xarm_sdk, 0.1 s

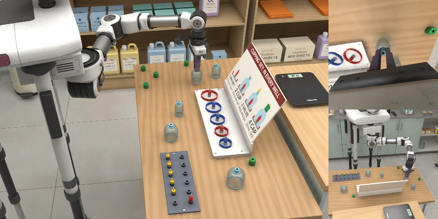R 742 168 83, 0 -1 -100, 13 99 -1, 15. Base. Camera 163 -1193 991, 24 76 -61, 95 -31 -2
arm.set_servo_cartesian([742.2, 167.9, 82.9, -179.6, 0.3, 172.3])
arm.set_gripper_position(114)
base.move(0.0, 0.0, 0.0)

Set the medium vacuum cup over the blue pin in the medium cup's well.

arm.set_servo_cartesian([739.5, 140.7, 116.3, -179.6, 0.3, 172.1])
arm.set_gripper_position(83)
